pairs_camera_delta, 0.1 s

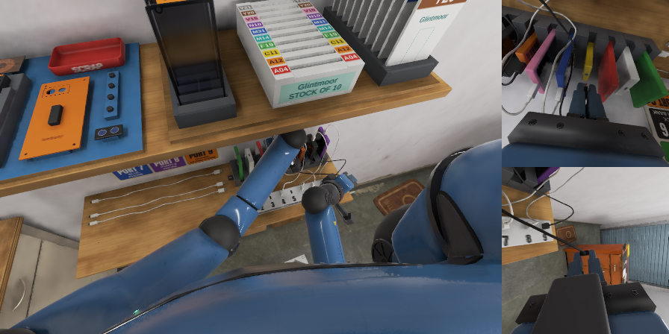R 325 48 725, 69 -18 70, 46 -63 -62, 15. L 82 -73 819, -14 4 99, -96 23 -14, 9. Base. Camera 839, 0 -52 -86

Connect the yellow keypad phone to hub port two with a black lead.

R: position x=+0 y=+0 z=+0 grip=-15 | L: position x=+1 y=+5 z=+8 rotation rx=+0.1 ry=+0.2 rz=+0.0 grip=-9 | base forward=+0 left=+0 turn_left=+0.0
